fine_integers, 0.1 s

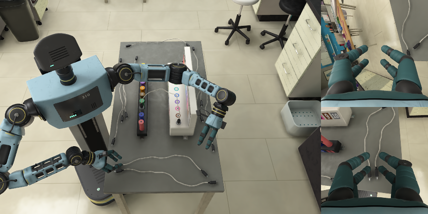R 327 44 122, 26 72 -64, 91 -41 -8, 19, tips 19 -17 131, 19 18 131, -19 17 131, -19 -17 131. L 528 396 310, 39 -68 -62, -32 53 -79, 28, tips 19 22 131, 19 -22 131, -19 -22 131, -19 22 131. Base. Camera 871 -28 1306, -50 29 -82, 51 86 0
32698,4409,12206,-20838,-12941,-9019,1877,1853,-1733,13128,1857,1765,13149,-1857,1707,13143,-1857,-1685,13102,52751,39647,30965,-6970,25550,-12465,2758,1863,2200,13075,1857,-2178,13105,-1857,-2203,13098,-1857,2240,13085,0,0,0

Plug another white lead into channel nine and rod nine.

32287,4263,11794,-21339,-13432,-8277,1888,1853,-1794,13151,1857,1760,13160,-1857,1700,13152,-1857,-1754,13117,53297,39956,29894,-6627,26122,-11463,2741,1863,2184,13071,1857,-2257,13115,-1857,-2234,13106,-1857,2283,13095,8,1,-3
